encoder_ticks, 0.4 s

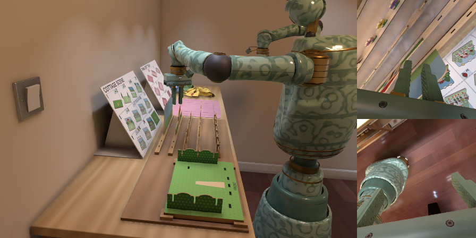R joints 31 121 -19 138 -92 89 -173, 284 -384 231, -1 0 -100, 0 -100 0, 110. L joints 97 34 -84 81 128 -117 40, 559 204 170, -1 0 -100, 73 69 -1, 17. Torso joints 317. Base. Camera 143 1210 461, 35 -88 -32, -92 -39 3
2400,3420,1833,3616,1006,3062,81,110,3152,2439,1087,2973,3509,714,2498,17,317,0,0,2048

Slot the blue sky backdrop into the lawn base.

2401,3420,1832,3616,1007,3062,81,110,3144,2272,1132,2761,3476,682,2277,17,317,0,0,2048
